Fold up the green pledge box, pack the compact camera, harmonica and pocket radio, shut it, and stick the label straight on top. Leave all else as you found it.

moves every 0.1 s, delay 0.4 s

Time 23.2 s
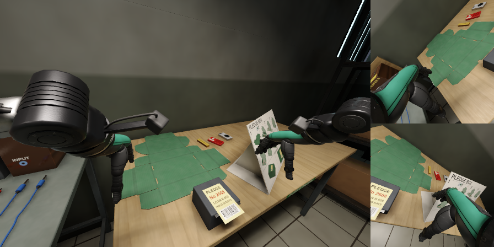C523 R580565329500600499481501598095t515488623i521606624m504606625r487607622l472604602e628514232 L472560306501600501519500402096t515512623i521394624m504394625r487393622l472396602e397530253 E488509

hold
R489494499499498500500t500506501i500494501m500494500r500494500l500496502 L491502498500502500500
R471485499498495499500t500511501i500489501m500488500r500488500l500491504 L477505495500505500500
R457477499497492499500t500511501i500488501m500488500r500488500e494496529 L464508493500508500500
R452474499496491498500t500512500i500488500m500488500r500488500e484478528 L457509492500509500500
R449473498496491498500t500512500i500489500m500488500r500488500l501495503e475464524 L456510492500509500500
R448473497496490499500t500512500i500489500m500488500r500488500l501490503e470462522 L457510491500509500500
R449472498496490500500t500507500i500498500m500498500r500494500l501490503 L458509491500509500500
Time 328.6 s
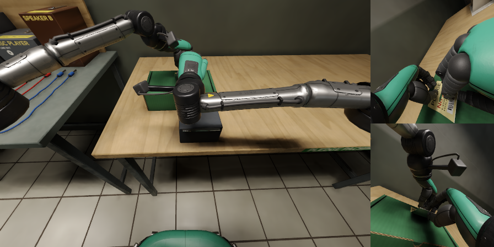C550 R505551348498564577515424564000t515538624i525551625m507554624r490544556l478542551e587529284 L507559369518597516427524436009t515465624i521441626m504440625r487440622l472438609e424529285 E500530

hold
Rt502498501r500500502l500500502
Rt502500500
R499500500t503501500r500500502
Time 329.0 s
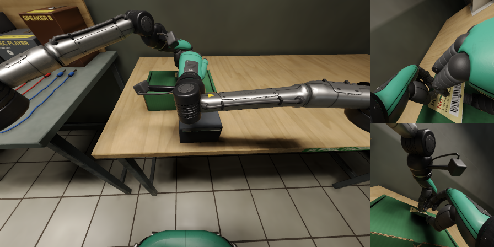C550 R506551348498564577516424564020t514527624i525562625m507563624r490542560l478541554e587529284 L507559369518597516427524436009t515465624i521441626m504440625r487440622l472438609e424529285 E500530

Rt503502500r500500502l501500502 Lt499506501
Rt503502501
Rt503502501 Lt499507501
Rt502502500r500499501l500499501
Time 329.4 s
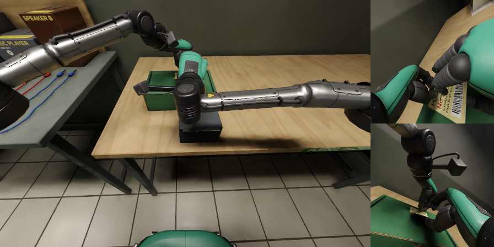C550 R506551348498564577516424564024t514523624i524563625m507563625r490541563l478540557e587529284 L507559369518597516427524436009t515465624i521441626m504440625r487440622l472438609e424529285 E500530

R500500496t502502500
R501499486r500499501
R507497480499499500500t500501500e511495495
R519495484499496498500t499502500e525492488
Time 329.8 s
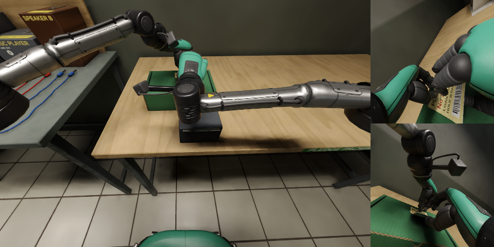C550 R505551348498564577515424564022t515526625i524563625m507563625r490541565l479540559e587529284 L507559369518597516427524436010t515465624i521441626m504440625r487440622l472438609e424529285 E500530

R527495494498493497500e538491480
R529498504495489495500t499502500 Lt498507502
R528499509495486494500 Lt499508502
R528501510495485494500
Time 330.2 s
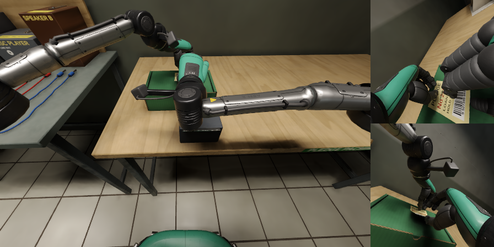C550 R506551343497564576515425564020t517528625i524563625m507563625r490540566l478539560e589529283 L508559369519597516427524436010t515465624i521441626m504440625r487440622l472438609e424529285 E500530

R527503510495486494500
R525506510496488495500
R519511508497492497500
R510514505e507502492
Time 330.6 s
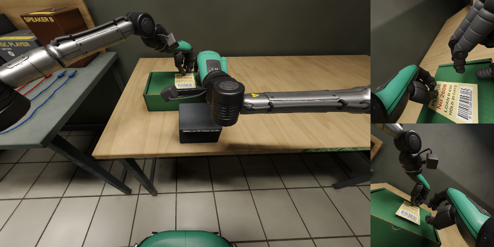C550 R517550343491569572500428569018t515530625i524563625m507563625r490540566l478539560e606526273 L508559369519597516427525436010t515466624i521441626m504440625r487440622l472438609e424529285 E500530

R502513502499499500500
R500507501
hold
hold
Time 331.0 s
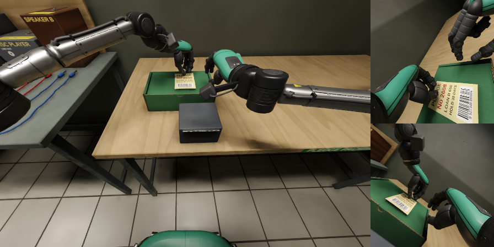C550 R527553346485574566483432572017t515530625i524563625m507563625r490540566l478539560e617527262 L507559369519597516427525436010t515466624i521441626m504440625r487440622l472438609e424529285 E500530

hold
hold
R499501501
Lt499508501
